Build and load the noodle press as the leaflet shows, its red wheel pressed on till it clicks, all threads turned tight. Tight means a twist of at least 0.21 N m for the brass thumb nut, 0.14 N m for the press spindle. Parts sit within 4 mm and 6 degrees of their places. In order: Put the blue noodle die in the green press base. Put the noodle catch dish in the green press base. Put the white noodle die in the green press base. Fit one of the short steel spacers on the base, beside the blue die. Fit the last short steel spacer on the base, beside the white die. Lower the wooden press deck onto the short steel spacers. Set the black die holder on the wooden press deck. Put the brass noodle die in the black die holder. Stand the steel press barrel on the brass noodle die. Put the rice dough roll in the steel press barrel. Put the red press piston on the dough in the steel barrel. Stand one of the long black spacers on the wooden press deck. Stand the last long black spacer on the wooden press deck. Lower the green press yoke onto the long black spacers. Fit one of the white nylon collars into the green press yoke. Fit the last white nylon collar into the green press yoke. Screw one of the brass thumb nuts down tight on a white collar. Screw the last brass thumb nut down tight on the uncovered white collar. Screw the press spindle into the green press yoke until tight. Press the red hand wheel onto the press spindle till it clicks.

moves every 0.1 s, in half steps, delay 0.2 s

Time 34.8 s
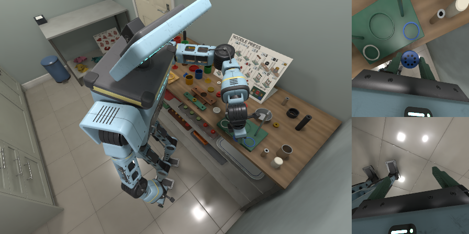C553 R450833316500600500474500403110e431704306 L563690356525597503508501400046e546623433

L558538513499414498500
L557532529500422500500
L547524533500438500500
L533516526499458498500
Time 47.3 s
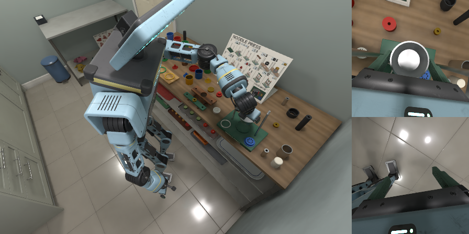C553 R451833331500600500486500401110e433704319 L580684385539587531562501422096e526625437

L500526500
hold
hold
hold
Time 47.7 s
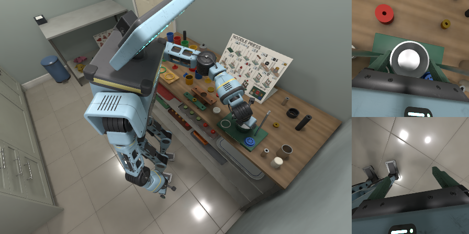C553 R451833331500600500486500401110e433704319 L580696385539587531562501422096e525632435

L501508502498500501500
L499514503
L498516501
L500512500
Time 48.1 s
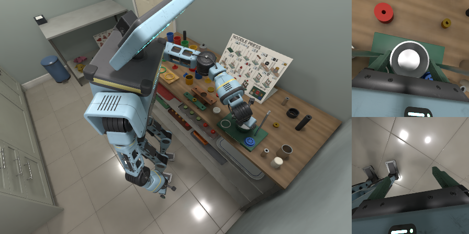C553 R451833331500600500486500401110e433704319 L580697385538587531562500421096e525633435

L500512500
L500510500
L500506500
hold
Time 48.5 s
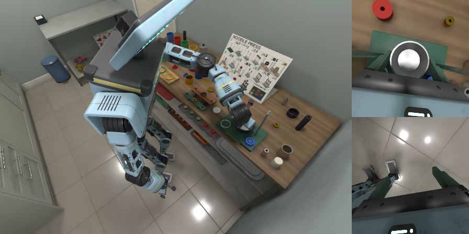C553 R451833331500600500486500401110e433704319 L580700385538587531562500421096e525634435

hold
L500502500500500500513
hold
hold
hold
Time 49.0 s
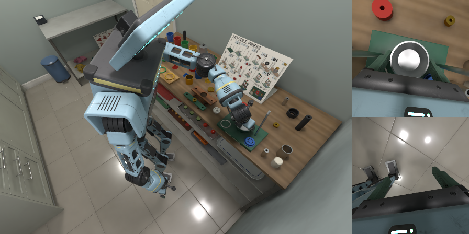C553 R451833331500600500486500401110e433704319 L580701385539587531562500421096e524635435

L495484496500502500500
L486458487498508501500
L468446471497520502500e512456514
L443454452496534505500
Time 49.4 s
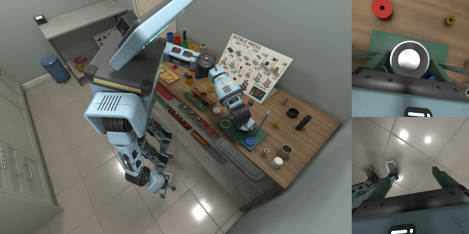C553 R451833331500600500486500401110e433704319 L580700385539587530561500421109e525634435

L432466462498544508500
L437472500500550510500
L443476534498554511500
L450478561498552511500
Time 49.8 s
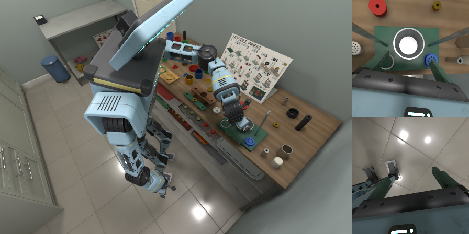C553 R451833331500600500486500401110e433704319 L570691377541589521545500411109e527626440

L458480583500552510500
L464486595500550510500
L467492600500548510500e495482630
L470502601502550510500
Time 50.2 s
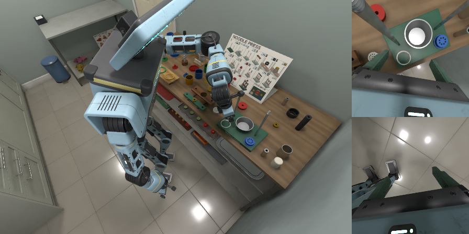C553 R451833331500600500486500401110e433704319 L557685389539592502501502400109e532619464

L471514595502554510500
L474540581504556512500
L478560564504556512500
L486560536503544508500
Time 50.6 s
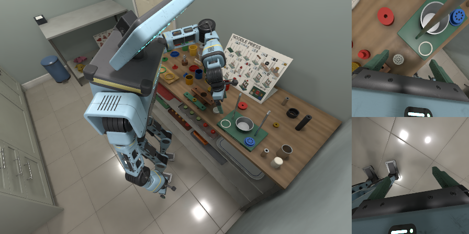C553 R451833331500600500486500401110e433704319 L550685411531594489463502407109e530618492

L495550513502528503500
L498530501502512503500
L501510497501504502500
Le502492496
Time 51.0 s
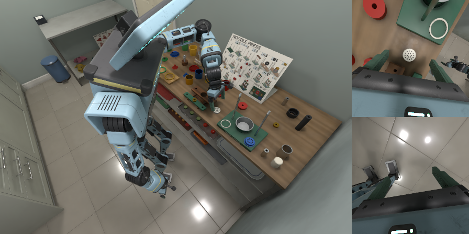C553 R451833331500600500486500401110e433704319 L547697420521596483435501424109e526624503

hold
hold
L500500500500498500497
hold
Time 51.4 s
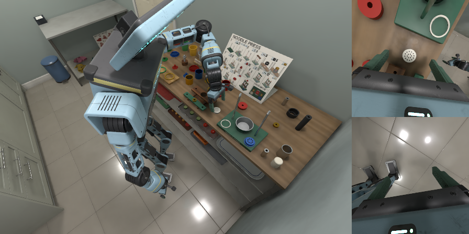C553 R451833331500600500486500401110e433704319 L547699419520597483433501426109e527624502

L498500501500500500500
L498500501500500500497
hold
L500500500500500500497
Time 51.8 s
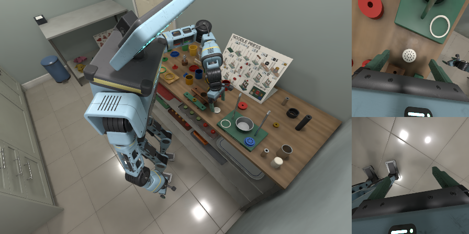C553 R451833331500600500486500401110e433704318 L547699419520596483434501425106e527624502

hold
L500500500500500500497
hold
L500500500500500500497
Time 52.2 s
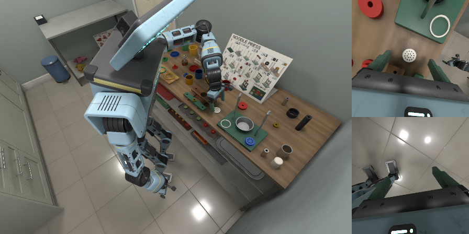C553 R451833331500600500486500401110e433704319 L547699419520596483434501425100e526624502

hold
L500500500500500500497
hold
L500500500500500500497
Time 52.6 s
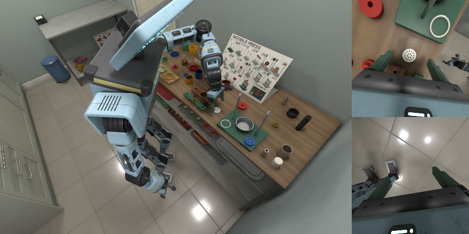C553 R451833331500600500486500401110e433704319 L547699419520596483434501425094e526624502

hold
L500500500500500500497
hold
L500500500500500500497
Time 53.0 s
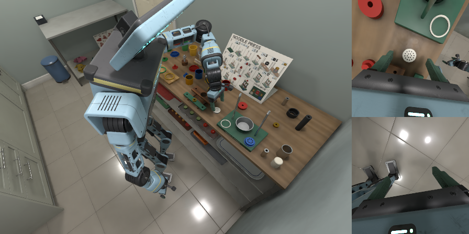C553 R451833331500600500486500401110e433704319 L547699419520596483434501425088e526624502

hold
L500500500500500500497
hold
L500500500500500500497
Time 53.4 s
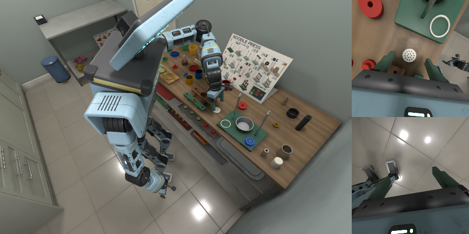C553 R451833331500600500486500401110e433704319 L547699419520596483434501425082e526624502

hold
L500500500500500500497
hold
L500500500500500500497
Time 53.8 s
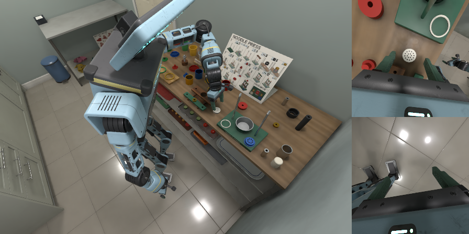C553 R451833331500600500486500401110e433704319 L547699419520596483434501425076e526624502

hold
L500500500500500500497
hold
L500500500500500500497
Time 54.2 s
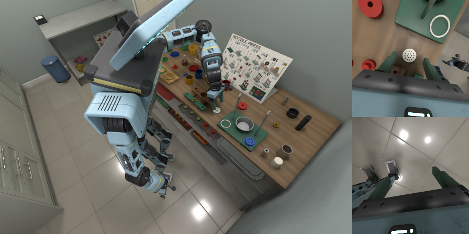C553 R451833331500600500486500401110e433704319 L547699419520596483434501425070e526624502

L500502500
L502516499
L502532499
L500540500
